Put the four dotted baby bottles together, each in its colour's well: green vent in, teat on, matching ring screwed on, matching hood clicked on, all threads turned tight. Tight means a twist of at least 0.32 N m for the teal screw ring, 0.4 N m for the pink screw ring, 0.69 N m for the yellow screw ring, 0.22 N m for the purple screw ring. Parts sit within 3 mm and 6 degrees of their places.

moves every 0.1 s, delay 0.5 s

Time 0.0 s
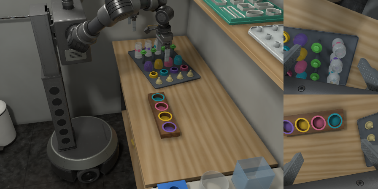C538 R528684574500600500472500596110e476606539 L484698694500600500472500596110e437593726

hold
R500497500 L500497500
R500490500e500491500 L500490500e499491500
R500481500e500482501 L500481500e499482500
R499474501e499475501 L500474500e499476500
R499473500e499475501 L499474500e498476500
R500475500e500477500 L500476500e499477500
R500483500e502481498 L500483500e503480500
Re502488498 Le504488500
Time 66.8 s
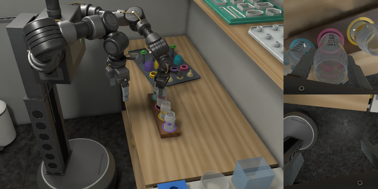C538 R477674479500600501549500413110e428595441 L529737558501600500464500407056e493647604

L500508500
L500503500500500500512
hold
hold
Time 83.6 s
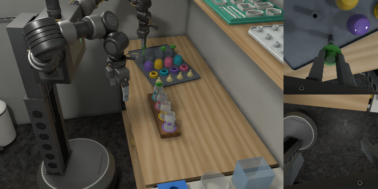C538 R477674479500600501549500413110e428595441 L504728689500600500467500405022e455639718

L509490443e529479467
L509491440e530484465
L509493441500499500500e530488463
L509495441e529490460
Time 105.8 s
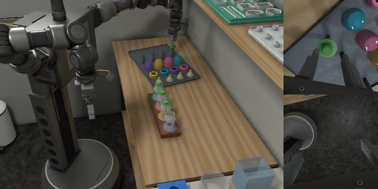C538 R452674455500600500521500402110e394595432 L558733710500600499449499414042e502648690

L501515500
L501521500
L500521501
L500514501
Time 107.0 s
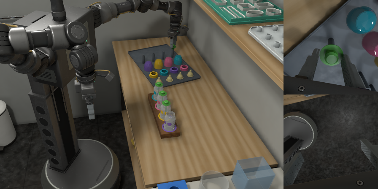C538 R452674454500600500521500402110e394595432 L558742711500600500449500414042e503653688

hold
hold
L500500500500500500495
hold
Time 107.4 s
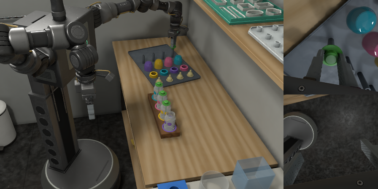C538 R452674454500600500521500402110e394595432 L558742711500600500449500414024e503653688

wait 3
L500488500
L500475500
L500460500
L499451500
L499449499
L499454497
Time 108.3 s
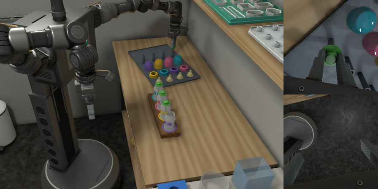C538 R452674454500600500521500402110e394595432 L558742711500600500449500414022e503653688

L498467489
L496478477
L494485462
L492488451
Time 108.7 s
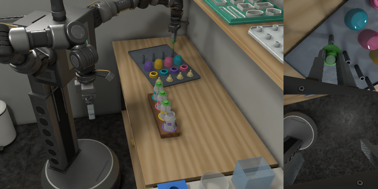C538 R452674454500600500521500402110e394595432 L558728712500600500449500414022e502646689

L490491444
L490493441
L490495440
L490495439e504491492
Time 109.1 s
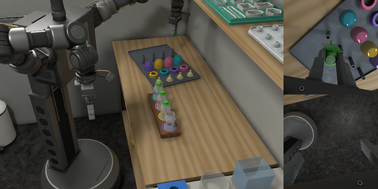C538 R452674454500600500521500402110e394595432 L558714707500600500449500414022e500638690

L490496440499499500500e507490488
L491496440e509485483
L491496440e512485478
L490496439e514486475
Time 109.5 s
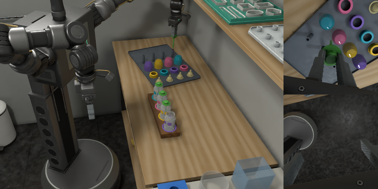C538 R452674454500600500521500402110e394595432 L555710687500600501449501414022e496633693

L490497440e515490473
L490497440e516492471
L491498441498500500500e516493469
L491497440e515493467
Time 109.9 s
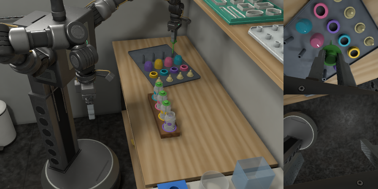C538 R452674454500600500521500402110e394595432 L552708663501600501450501413022e499629689

L490497440498500499500e515493464
L490497439e514494462
L490497440498500499500e513494460
L491498440498500499500e512495458
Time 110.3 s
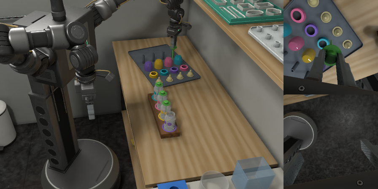C538 R452674454500600500521500402110e394595432 L549706639501600501450501413022e505624678

L491497440498500499500e510495456
L491498441498500499500
L491497440498500499500
L491498441498499498500
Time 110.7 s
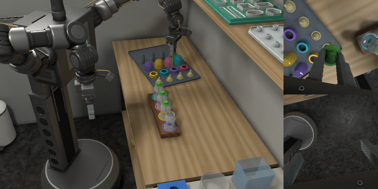C538 R452674454500600500521500402110e394595432 L547705615502600499450500413022e512621664

L491498440
L490498440498500498500
L490498440
L491499441498500499500e493499447
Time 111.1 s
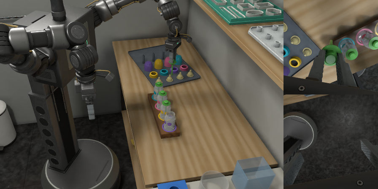C538 R452674454500600500521500402110e394595432 L544704591503600497450499413022e517619646

L491500441
L491500440499500499500
L490501441499500499500
L491502442
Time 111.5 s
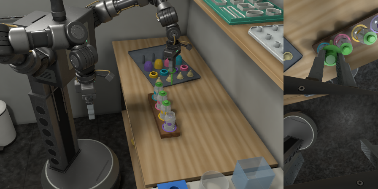C538 R452674454500600500521500402110e394595432 L541704567505600495451498413022e519620626

L492505448
L493509456
L496512472
L498514486
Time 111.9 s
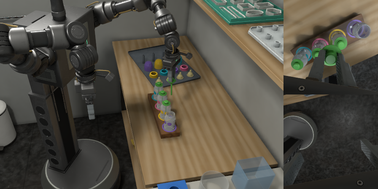C538 R452674454500600500521500402110e394595432 L538703543506600494451497413022e516620604

L500509497
hold
L500500501
hold
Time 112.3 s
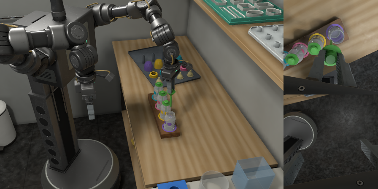C538 R452674454500600500521500402110e394595432 L536705522506600493451497413022e508624583

hold
L501509500
L502518499501500501500
L503527498503500503500
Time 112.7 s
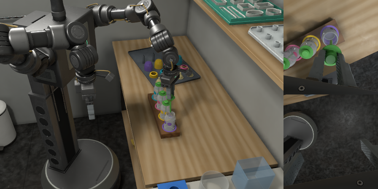C538 R452674454500600500521500402110e394595432 L536709518507600493451497413022e507628579

L504530496505500505500
L503532495505500504500
L502532496504500502500
L501529499502500501500
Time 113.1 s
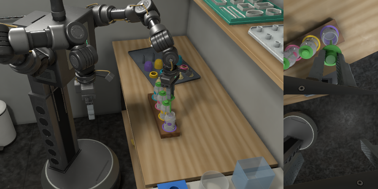C538 R452674454500600501521500402110e394595432 L535710518507600493451497413022e507628579

L501525501
L501519501
L500514500
L499508500
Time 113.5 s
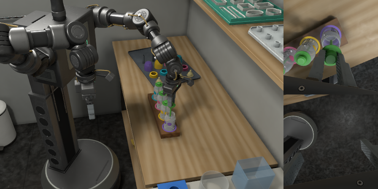C538 R452674454500600500521500402110e394595432 L537722517501600498451499413022e503638570

L499503500500500500512
L500500500
hold
hold
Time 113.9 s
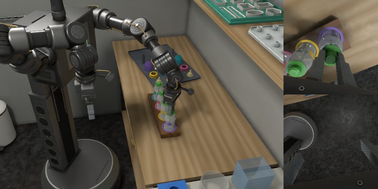C538 R452674454500600500521500402110e394595432 L537732516500600500451500413022e501647566

hold
hold
L500489501500500500516
L500479503
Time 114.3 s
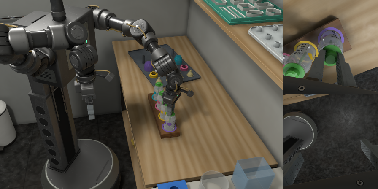C538 R452674454500600501521500402110e394595432 L537734516500600500451500413024e501648566

L502476511
L502482523
L505489539
L507495551
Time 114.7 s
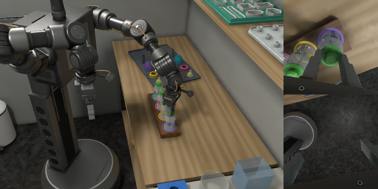C538 R452674454500600501521500402110e394595432 L537734516500600500451500413041e501648566

L508499559500499500500
L507501560e527489561
L506503561e522492560
L506504561e517494558
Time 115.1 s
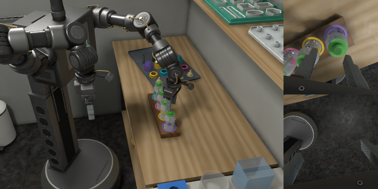C538 R452674454500600501521501402110e394595432 L538726522500600500451500413050e505641572

L507505560
L508505561500499500500
L507506561
L507506561
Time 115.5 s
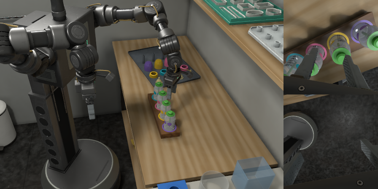C538 R452674454500600501521500402110e394595432 L540726545501600500452500412050e517635596

L507507561501499501500
L507507561
L508508561e494501551
L508508560e491500551
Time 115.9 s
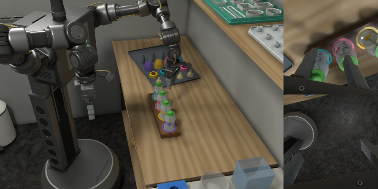C538 R452674454500600501521501402110e393595432 L542727569501600499452500412050e522634620

L507510561500499500500
L507511560
L507514559
L507517555e486519542
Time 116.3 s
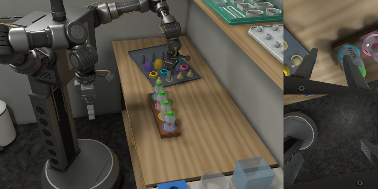C538 R452674454500600501521501402110e393595432 L544730593500600500453500412050e522635642

L505523546
L504528535
L503526518
L501521507
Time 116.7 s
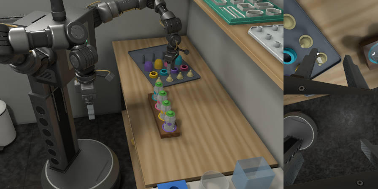C538 R452674454500600501521500402110e394595432 L546734618500600500454500411050e517637662

L500512500
hold
L500500500
hold
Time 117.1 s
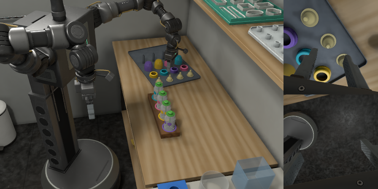C538 R452674455500600500521500402110e393595432 L547744635500600500454500411050e512644674

hold
L500510500
L500520500e502517500
L500529500500499500500
